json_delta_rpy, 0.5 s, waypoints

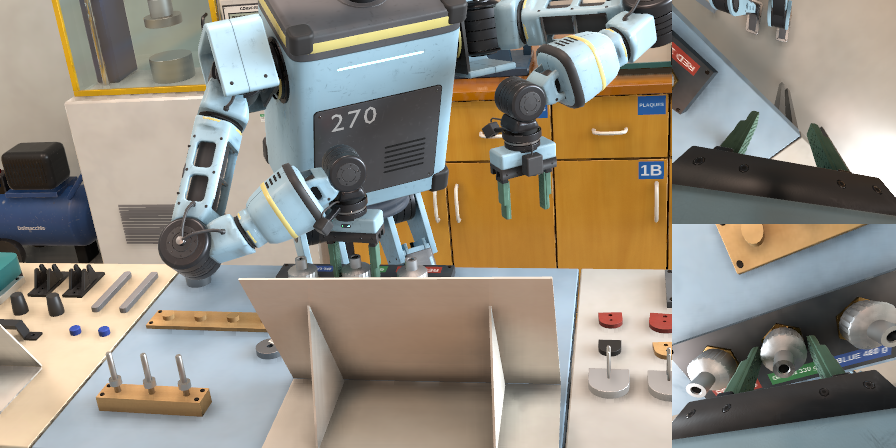R 263 -132 38, 0 -1 -100, -63 -77 1, 63. L 323 190 111, 0 0 -100, -1 100 0, 68. Base. Camera 1818 -601 862, -88 25 -41, 32 94 -12

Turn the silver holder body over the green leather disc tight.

{"right": {"position": {"x": 0.7, "y": 1.2, "z": 1.2}, "rotation": {"roll": 0.2, "pitch": 0.1, "yaw": 35.4}}, "left": {"position": {"x": 0.2, "y": 0.1, "z": -0.1}, "rotation": {"roll": -0.3, "pitch": 0.0, "yaw": -0.8}}, "base": {"forward": 0.1, "left": 0.1, "turn_left": 0.0}}
